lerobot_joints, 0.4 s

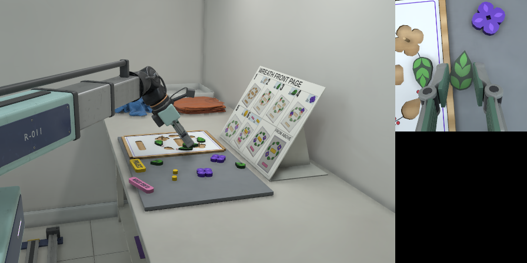R joints -56 89 141 144 -31 -72 65, 591 612 71, 57 -3 -82, -6 -100 0, 28. Torso joints 564. Base. Camera 253 -558 476, 29 91 -30, 95 -30 2
{"j1.pos": -56.4, "j2.pos": 88.8, "j3.pos": 140.9, "j4.pos": 143.8, "j5.pos": -30.9, "j6.pos": -72.4, "j7.pos": 64.9, "grip.pos": 29, "t1.pos": 563.6, "forward.pos": 0.0, "left.pos": 0.0, "turn_left.pos": 0.0}

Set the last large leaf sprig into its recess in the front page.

{"j1.pos": -59.8, "j2.pos": 89.2, "j3.pos": 180.7, "j4.pos": 183.6, "j5.pos": -29.7, "j6.pos": -70.7, "j7.pos": 60.8, "grip.pos": 26, "t1.pos": 563.5, "forward.pos": 0.0, "left.pos": 0.0, "turn_left.pos": 0.0}
